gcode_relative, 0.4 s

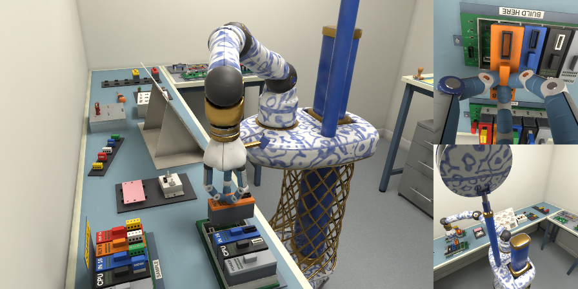R 418 467 147, -4 -2 -100, 42 91 -3, 4, tips 0 -15 145, 8 5 144, -6 1 144. Base. Camera 616 1037 578, -26 -85 -45, -96 30 0

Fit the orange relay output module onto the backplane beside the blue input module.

G91 G1 X0.1 Y3.4 Z-35.2 A0.9 B-0.9 C-0.6 S17.4
